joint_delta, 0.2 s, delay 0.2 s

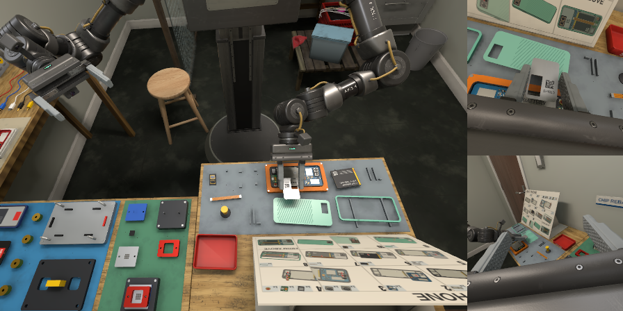R joints 7 52 29 119 -59 18 -112, 498 -366 345, 65 76 -7, 76 -65 2, 110. L joints 48 26 -84 103 15 -74 -112, 611 99 54, 82 -4 -57, -5 -100 0, 45. Torso joints 753. Camera 874 -42 675, -52 -3 -85, 5 100 -6

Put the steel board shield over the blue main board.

R499499500499500500498500 L529620373600624522488498 T501
